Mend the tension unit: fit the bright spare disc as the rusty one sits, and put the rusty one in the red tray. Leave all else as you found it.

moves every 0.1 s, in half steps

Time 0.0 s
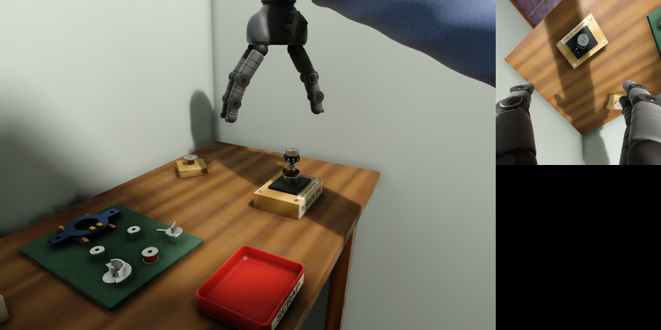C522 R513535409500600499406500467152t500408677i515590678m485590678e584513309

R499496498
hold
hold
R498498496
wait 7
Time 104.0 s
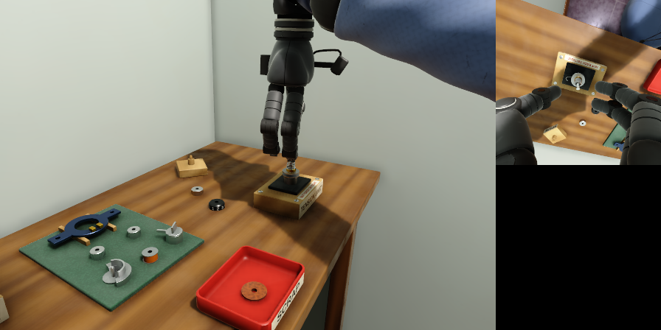C522 R517547388499600500471500404050t500461666i515534664m485533661e582517280

R466466490t500502500i500504505m500499499
R446490486t500495504i500499497
R426516480t500498498i500497493
R415538477t500503494
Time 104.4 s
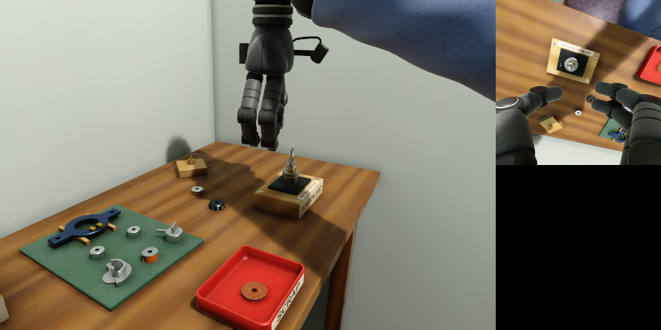C522 R506545385500600500471500404049t500462664i515534662m485533660e578515282

R417554476t500502496i500502501
R428562480t500503497i500500501m500498499
R438566483t500499500i500499499m500500499
R451562486t500500501i500497497m500498499
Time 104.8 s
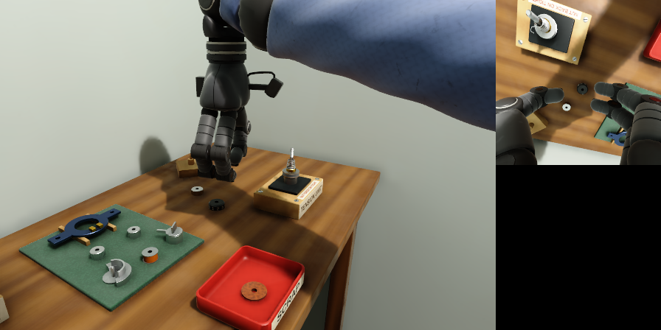C522 R491558382501600500471500404045t500465659i515534661m485532660e573513282

R473548491t500501501i500496498
R490532494t500501499i500499500m500501501
R498516496i500499500m500500501
Rt500502498i500499500m500499500
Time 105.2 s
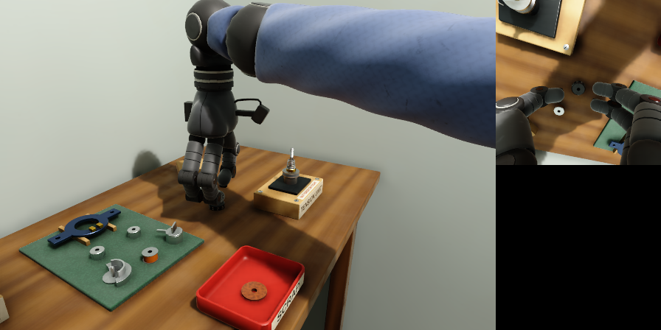C522 R487566381500600500471500404043t500466659i515532660m485532660e572513282

Rt500500499i500501500m500501500
hold
Rt500505500i500496500m500496500
R497504499t500506500
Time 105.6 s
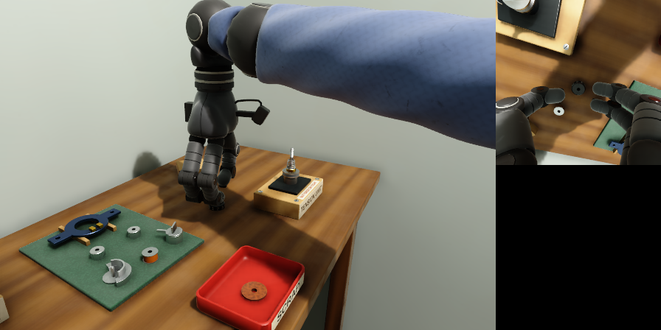C522 R487566381500600500471500404039t500469658i515530660m485530660e572513282

R497512499m500495500
R499520498t500503500i500496500m500495500
R499522498t500502500i500496500m500495500
R499520498t500502500i500496500m500495500
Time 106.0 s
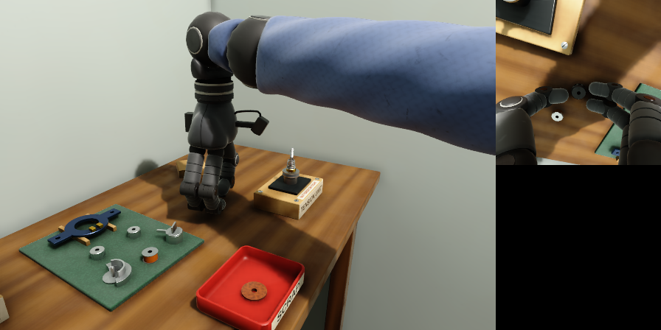C522 R487571381500600500471500404029t500473658i515525659m485524660e573513282

R499514498t500503500i500496500m500495500
R499508498t500503500i500496500m500495500
Rt500504500i500496500m500495500
Rt500504500i500496500m500495500
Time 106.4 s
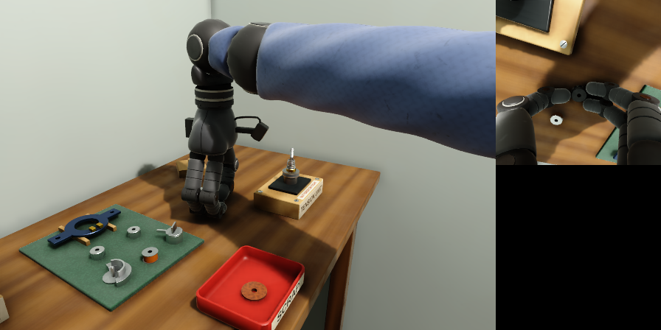C522 R487573381500600500471500404020t500476658i515521659m485518660e573513282

Rt500504500i500496500m500495500
Rt500499500i500496501m500501500
Rt500500499i500501500m500499499
Rt500502499i500499499m500498499
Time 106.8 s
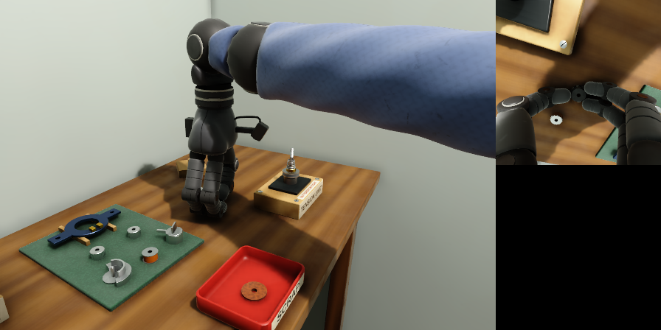C522 R487573381500600500471500404019t500476659i515518660m485517660e573513282

Rt500503499
R498496496
R498486496
R501472497
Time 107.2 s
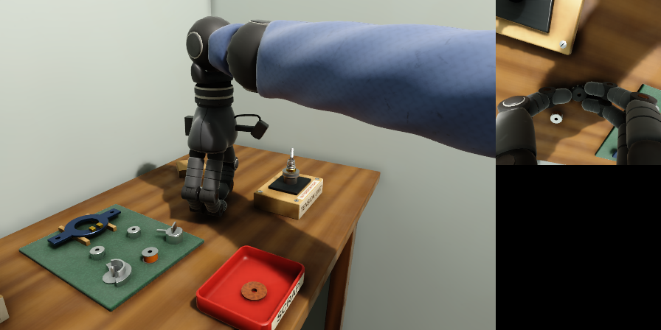C522 R487571381500600500471500404018t500478658i515519660m485517660e573513282

R507450501
R517434503
R537424507e510502506
R556422510t500503499i500498499m500497499
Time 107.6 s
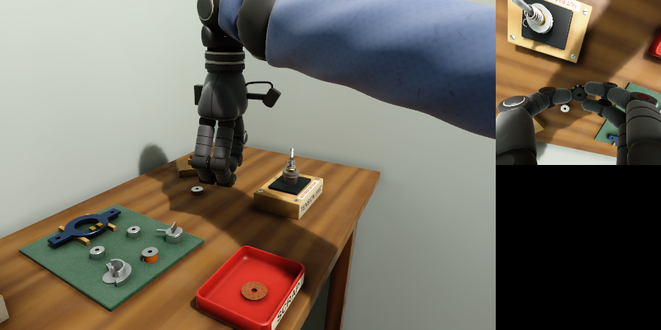C522 R493558382499600500471500404017t500478658i515519660m485517660e574513282

R569420513
R573424513i500497499
R579438515
R582456518
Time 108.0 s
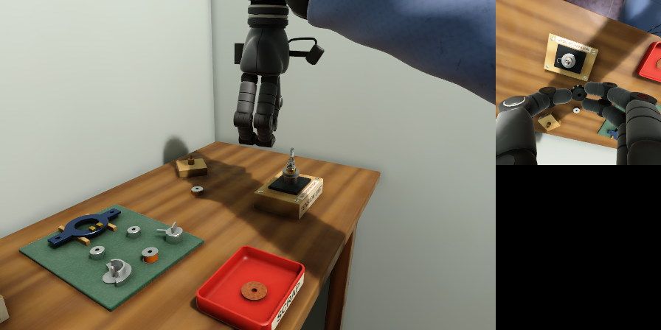C522 R509543386499600500471500404017t500478658i515519660m485517660e578515281

R572480516m500497498
R554500511
R531514505
R512518501501500497500
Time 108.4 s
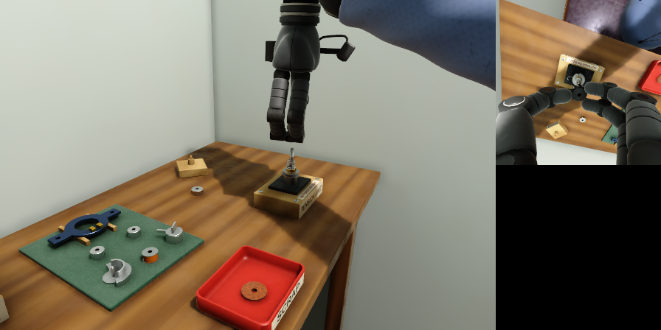C522 R519543388499600500471499404017t500478658i515519660m485517660e582517280

R501514497
R501504497
hold
hold
hold
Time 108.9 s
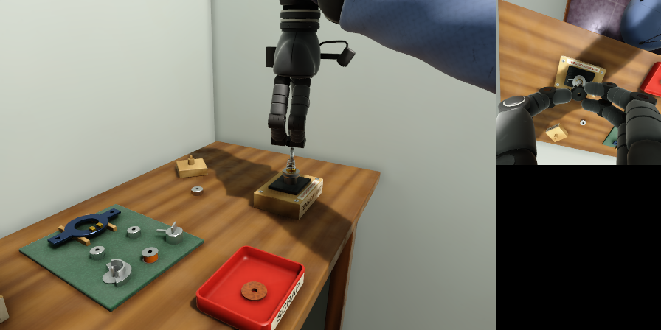C522 R519545388500600500471500404017t500478658i515519660m485517660e583517280

R498502496
R497506495
R498506496
R498504496
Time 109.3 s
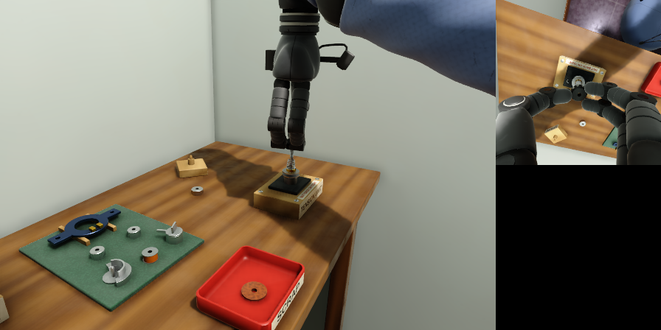C522 R519547388500600500471500404017t500478658i515519660m485517660e583517280

R499504498
R499504498
R499502498
hold
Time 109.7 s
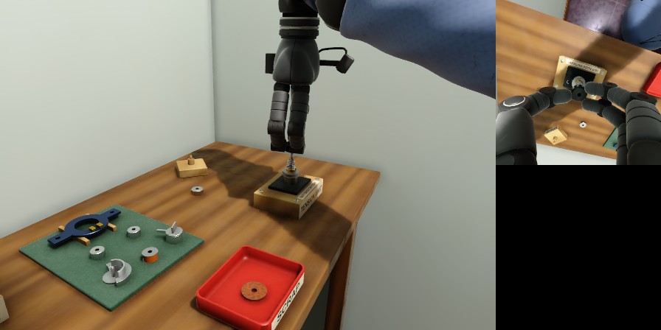C522 R519548388500600500471500404017t500478658i515519660m485517660e584517279

hold
hold
R498504496
R498510496
R498514496
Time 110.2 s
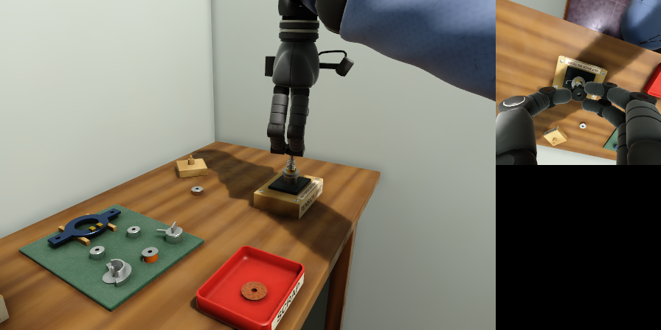C522 R519549388500600500471500404017t500478658i515518660m485517660e584517279

R498514496
R498512496
R499508498
hold
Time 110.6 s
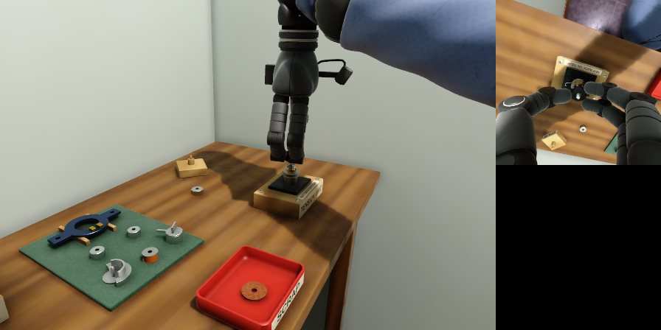C522 R519552388500600500471500404017t500478658i515518660m485516660e584518279

hold
R498498496
hold
Rt500502500i500498499m500498499
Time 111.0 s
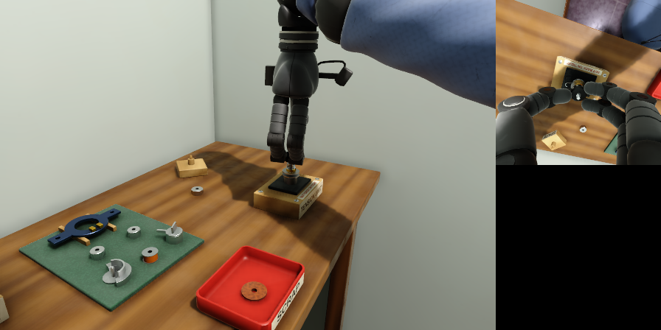C522 R519553388500600500471500404017t500478658i515518660m485516660e584518279

R498498496500504500500t500501500i500499500m500499500
R499498498500506500500t500499500i500501500m500501500
R499498498t500498499i500503500m500503500
R499496498500498500500t500497499i500504500m500504500
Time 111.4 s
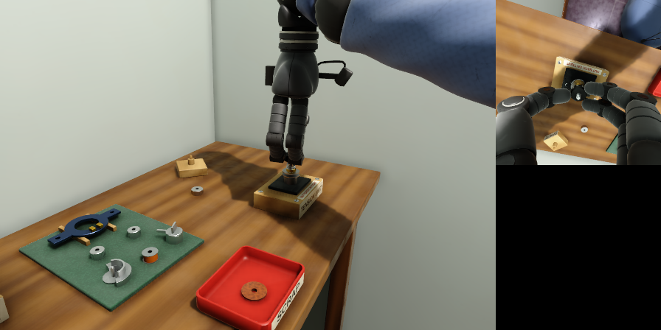C522 R519553388500600500469500405019t500476659i515519660m485517660e585518279

R498486496500496500500t500496500i500505500m500505500
R496472497502496499500t500491501i500510500m500512500
R495456498t500494500
R489450501500498500500t500496500e490490520
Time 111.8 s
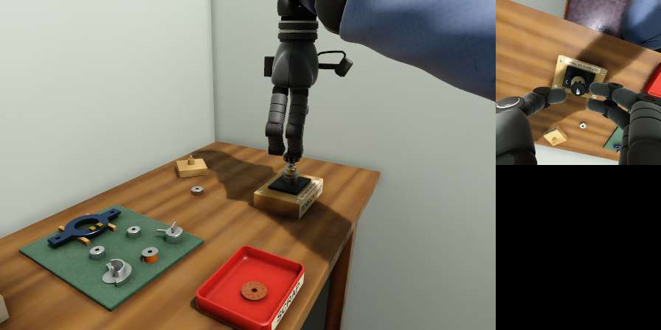C522 R519548388500600501471501404036t500469659i515528660m485528660e584517279

R470462503e481484525
R449484505
R424504508
R410520511
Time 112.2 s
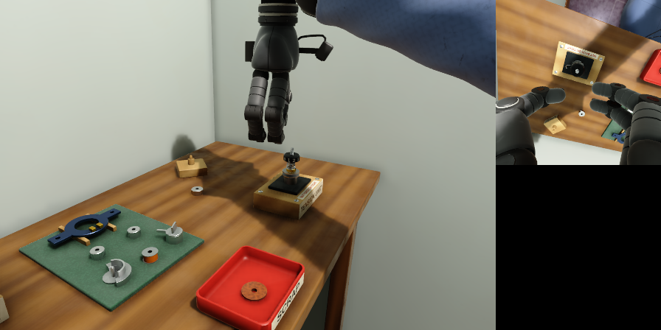C522 R509544389500600500472500404040t500468659i515530660m485530660e578514284

R406534512
R408544512
R411548510
R413550509
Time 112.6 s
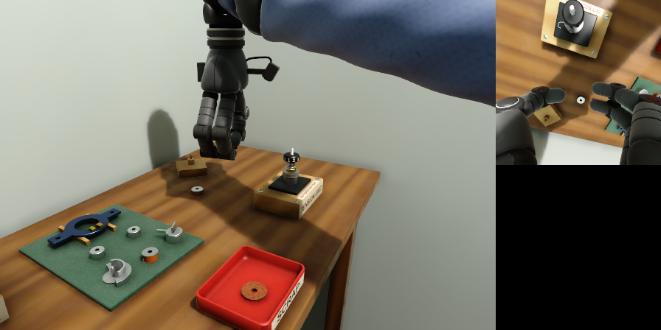C522 R489553392501600500472500404040t500468659i515530660m485531660e569507291

R426554507
R443552506
R467542501
R486528498
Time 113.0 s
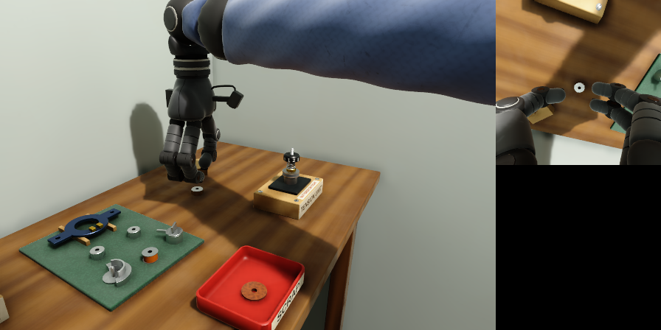C522 R477564394501600500472500404040t500468659i515530660m485531660e563502296

R498516496
hold
hold
hold
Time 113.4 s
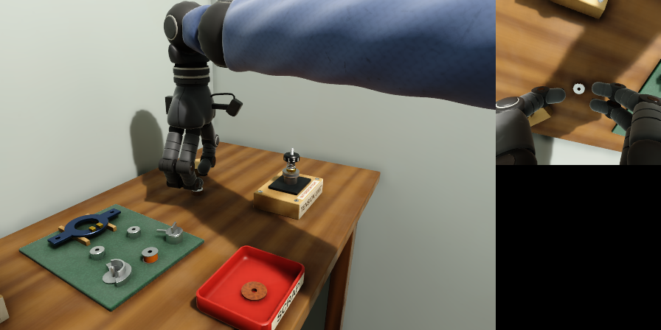C522 R477566394500600500472500404040t500468659i515530660m485531660e563502295

R499504498t500506500i500496500m500496500
R499512498t500507500i500495500m500495500
R499520498
R499522498i500495500m500495500
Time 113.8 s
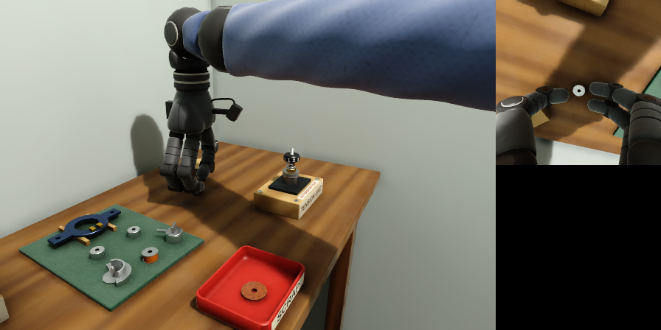C522 R477569394500600500472500404030t500474659i515526660m485526660e563502295

R499520498t500502500i500495500m500495500
R498514496i500495500m500495500
R498508496t500503500i500495500m500495500
Rt500503500i500495500m500495500
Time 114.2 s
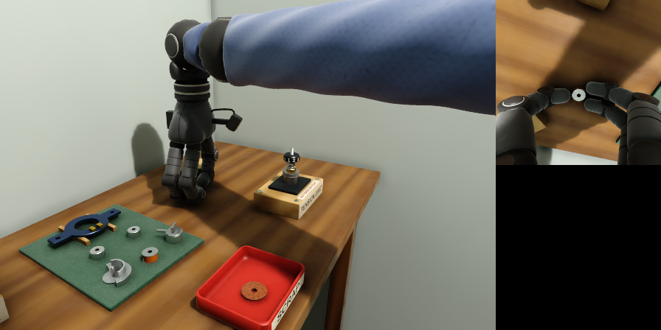C522 R477573394500600500472500404022t500476659i515521660m485521660e563502295

R499498498t500504500i500496500m500495500
Rt500504500i500496500m500495500
Rt500504500i500496500m500495500
Rt500504500i500496500m500495500
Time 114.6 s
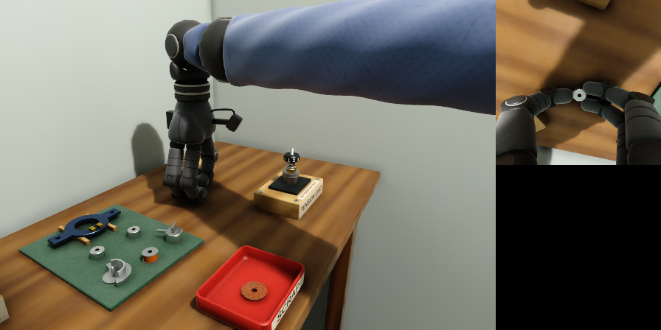C522 R477573394500600500472500404014t500480659i515516660m485516660e563502295

Rt500499500i500500501m500501500
Rt500501498i500499499m500499499
Rt500502498
hold
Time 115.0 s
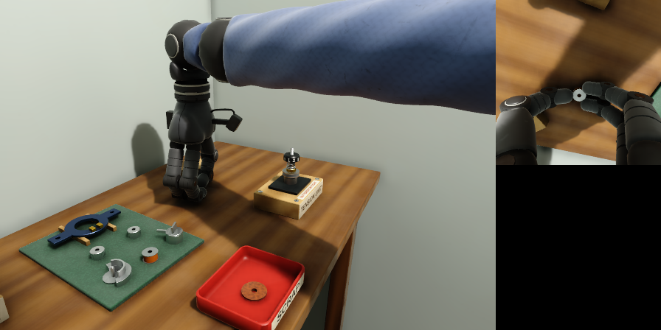C522 R477573394500600500472500404012t500480658i515515660m485515660e563502295

R499496498t500503499i500498499m500497499
R499486498
R501474497
R507456496
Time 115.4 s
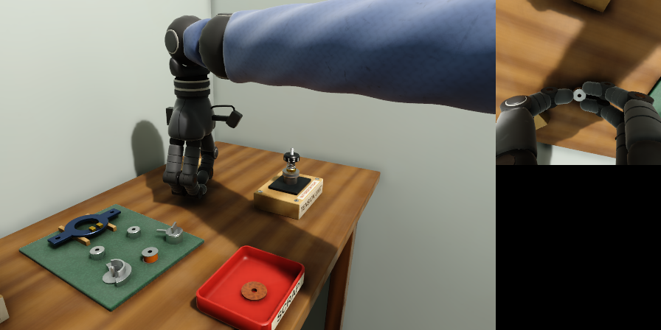C522 R477570394500600500472500404011t500481658i515515660m485514660e563502295

R520442495i500497499
R541436493
R564436489
R576438487
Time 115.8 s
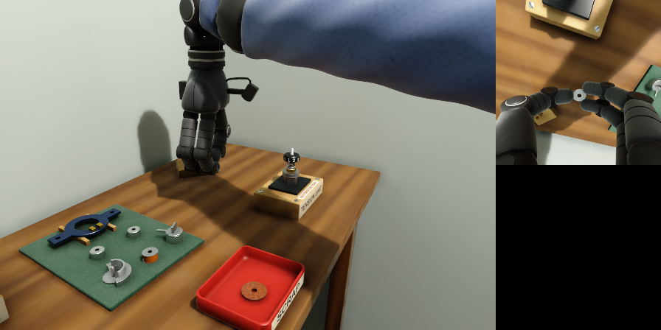C522 R485558393500600501472501404011t500481658i515515660m485514660e568507291

R581438487e536524482
R585440487e538522486
R584442486
R586454485
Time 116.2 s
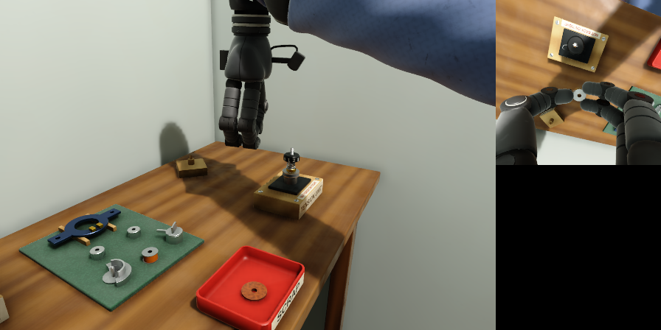C522 R503546390499600501472500404011t500481658i515515660m485514660e576512286

R583466488
R570486488
R549500492
R529514495
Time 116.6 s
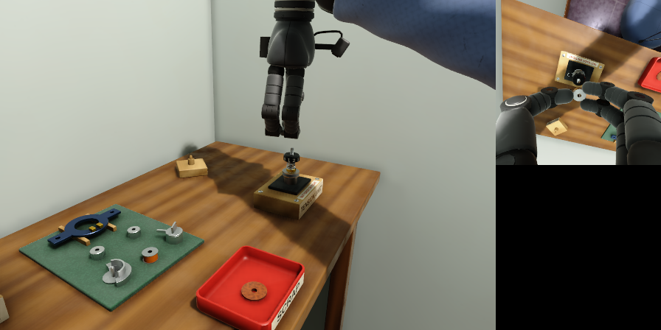C522 R516542388499600500472500404011t500481658i515515660m485514660e582516281

R510518497
R503514496
R501504497
hold
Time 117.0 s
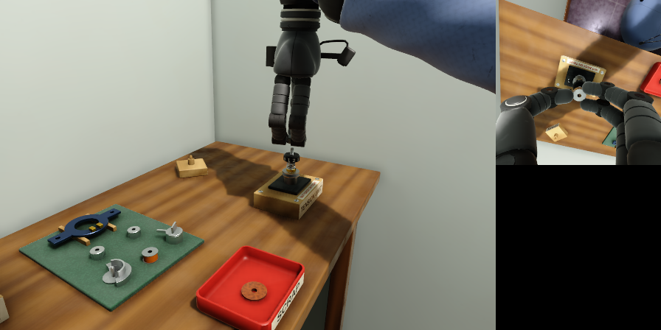C522 R519545388500600500472500404011t500481658i515515660m485514660e583517280

hold
R498502496
R498508496
R499510498
R499508498
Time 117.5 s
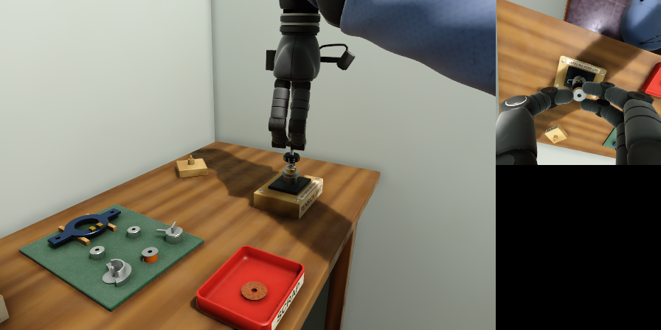C522 R519547388500600500472500404011t500481658i515515660m485514660e583517280

R499506498
R498504496
R498502496
hold
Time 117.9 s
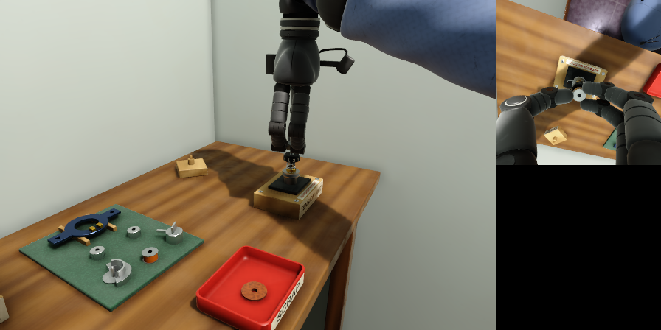C522 R519548388500600500472500404011t500481658i515515660m485514660e584517279

hold
hold
R501498497500488500500
R499498498500474500500
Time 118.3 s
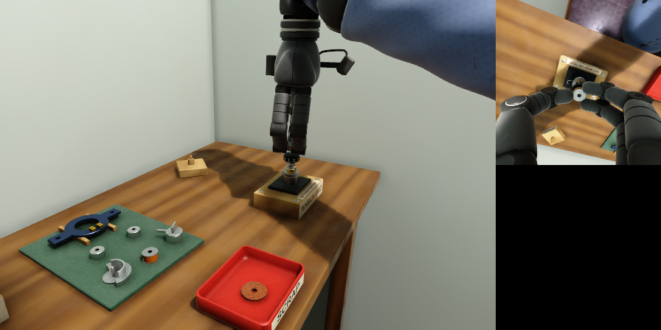C522 R519549388500600500475500403011t500481658i515515660m485514660e583517279

R498500496500468500500
R499500498502468499500
R499500498502468499500
R499498498500468500500
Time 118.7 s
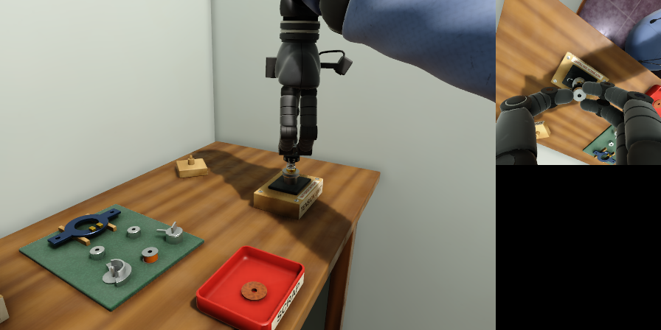C522 R519549388500600500499500400011t500481658i515515660m485514660e581517278

R498500496500468500500
R498500496499468498500
R499500498501470497500
R499498498502472499500e497498504
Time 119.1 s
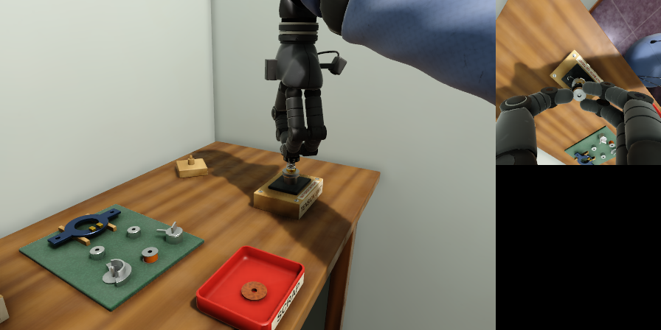C522 R519550388501600500524500403011t500481658i515516660m485514660e579517278

R499498498500482500500
R502498499500492500500
hold
hold
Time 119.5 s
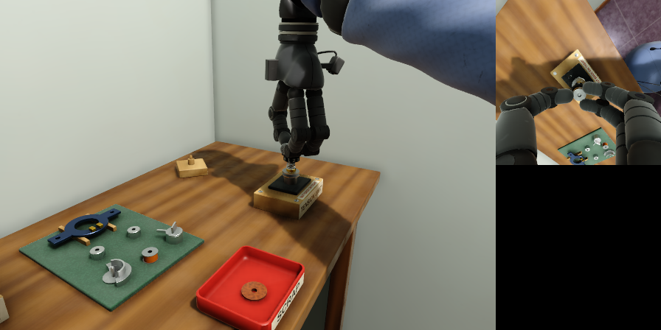C522 R519550388500600500530500405011t500481658i515516660m485513660e578517277

R502498499500550500500
R502498499501600502500
R502498499501620502500
R501498497501622502500e540502523
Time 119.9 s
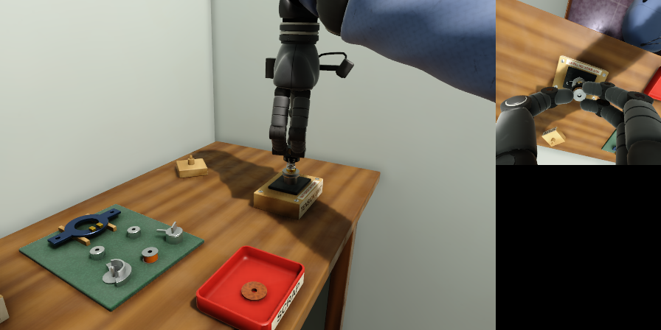C522 R519550388500600500464500407011t500481658i515515660m485514660e584517279

R501498497500622500500
R501498497498622501500
R500498496499620503500e532494529
R498498496501622502500
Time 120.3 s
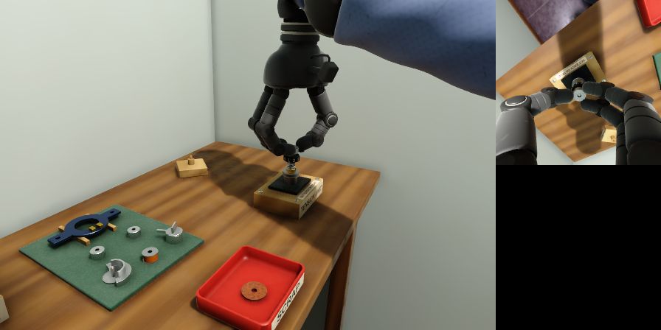C522 R520550388500600500404500470011t500481658i515515660m485514660e592517284

R498498496500622500500
R498498496500620500500
R498498496500620500500
R498498496501620502500
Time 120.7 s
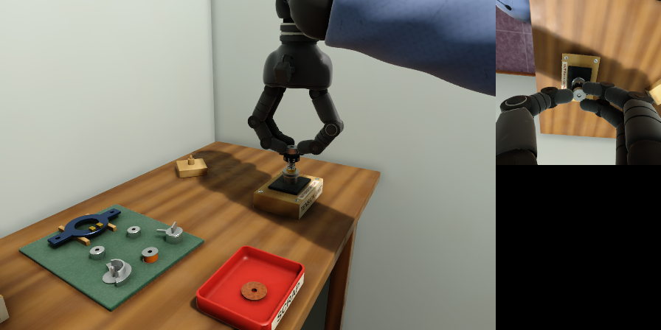C522 R520550388500600500417500556011t500481658i515515660m485513660e598515292

R496498497499620503500e517482543
R496498497498620501500
R496498497498612501500
R496498497500602500500
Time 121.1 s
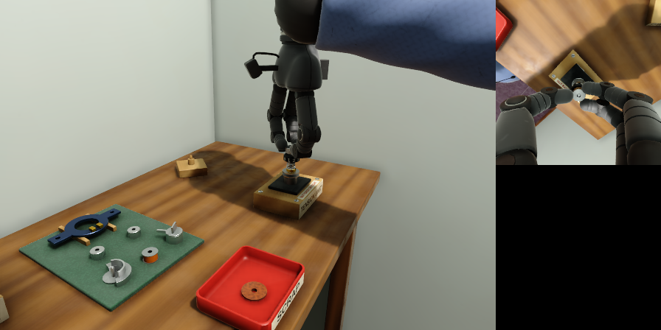C522 R519550387500600500488500599011t500480658i515514660m485514660e602511300

R496498497500598500500e503484525
R496498497500598500500e496492511
R495498498498596501500e492498502
R495498498499596503500e491500500
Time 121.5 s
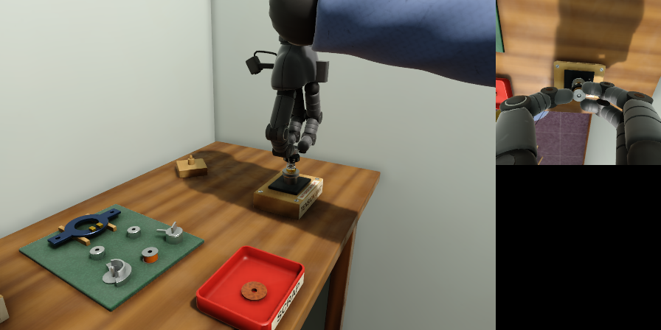C522 R519550387500600500557500582011t500480658i515515660m485514660e604509304

R495498498501596502500e490500498
R497498499500596500500e492500497
R497498499500596500500e490500498
R497498499500596500500e491500500
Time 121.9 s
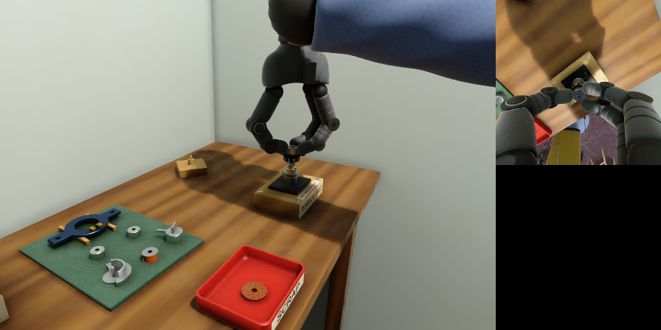C522 R519550387500600500594500534011t500481658i515515660m485514660e604509304

R497498499500596500500e491500500
R497498499501596502500t500502500i500497498e491500500
R497498499501596502500e492500497
R497498499500596500500e492500497
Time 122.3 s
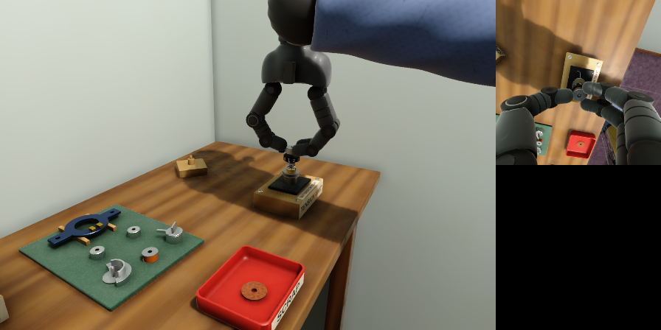C522 R519550388500600500590500456011t500481659i515515660m485514660e603509304

R497498499500586500500e493500499
R497498499500552500500
hold
hold
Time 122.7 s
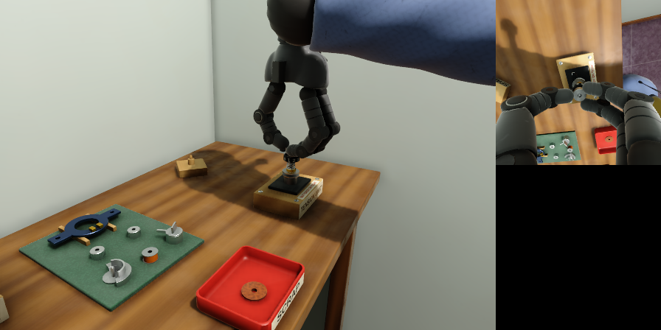C522 R519550388500600500571500429011t500481659i515515660m485515660e603509305

hold
R499498498500494500500t500501500i500498499m500499499e489506487
R499498498500492500500t500499500i500501500m500501500e489508481
R499498498502492499500t500498500i500502500m500502500e488508484
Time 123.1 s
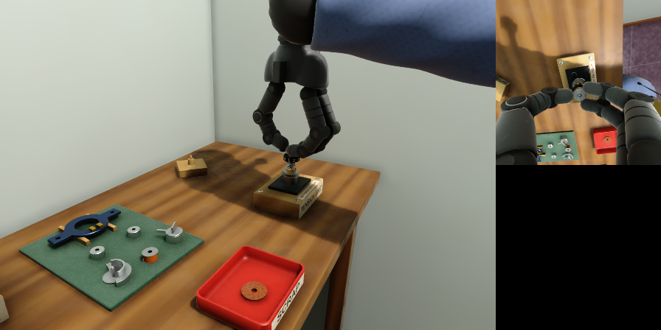C522 R519550388500600500573500431012t500481659i515516660m485515660e603509303

R499498498502488499500t500497500i500503500m500503500e489508483
R498498496500450500500t500496500i500504500m500504500
R498498496500406500500m500504500
R497498495502382499500
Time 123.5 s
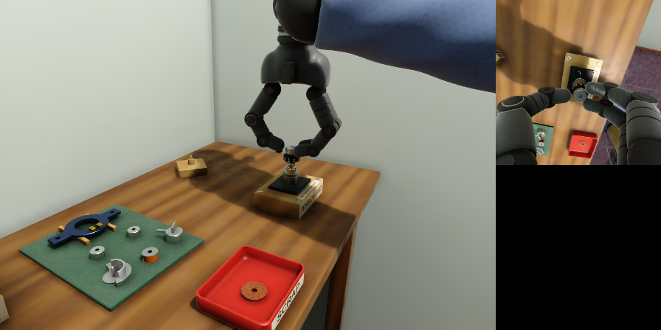C522 R519550388500600500596500472021t500476659i515520660m485519660e600512298

R500496496502380499500i500502500m500503500
R500496496502382499500t500501500
R499496498502380499500t500501500
R498498496500380500500
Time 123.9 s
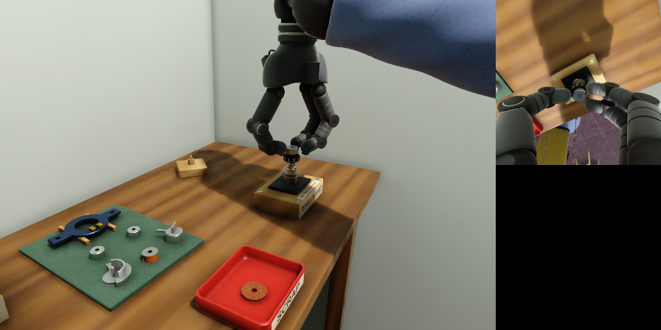C522 R519550388500600500582500557022t500477659i515521660m485521660e596516289

R500498496500380500500
R500498496502382499500
R501496497502384499500
R501496497502394499500
